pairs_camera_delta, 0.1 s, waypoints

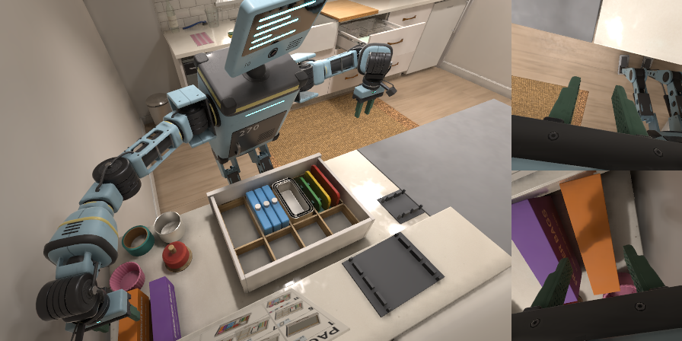R -336 374 604, 5 68 73, -95 27 -18, 64. L 447 -242 1019, 6 68 73, -92 33 -23, 41. Base. Camera 802, -6 -68 -73

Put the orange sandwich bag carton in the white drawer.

R: position x=+2 y=+20 z=+21 rotation rx=-0.1 ry=+0.0 rz=+0.0 | L: position x=+0 y=+0 z=+0 rotation rx=+0.1 ry=-0.1 rz=+0.0 | base forward=+0 left=+0 turn_left=+0.0
